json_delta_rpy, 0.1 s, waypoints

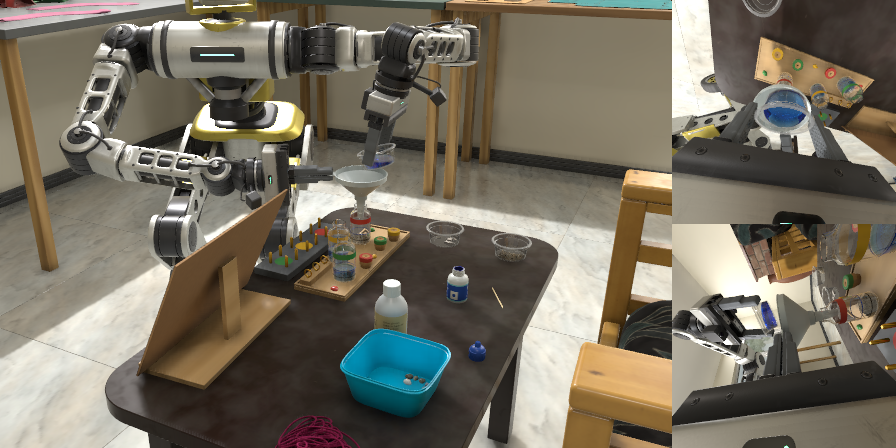R 349 254 150, -3 100 3, -2 3 -100, 0. L 357 348 196, -7 -21 -97, 95 -31 0, 72. Base. Camera 1608 360 586, -92 -7 -39, -7 100 -1

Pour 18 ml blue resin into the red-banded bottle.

{"right": {"position": {"x": -0.5, "y": 0.0, "z": -8.2}, "rotation": {"roll": -0.1, "pitch": -0.4, "yaw": 0.0}}, "left": {"position": {"x": 0.2, "y": -0.6, "z": -11.3}, "rotation": {"roll": 0.7, "pitch": -0.4, "yaw": 0.4}, "grip": 0.62}}
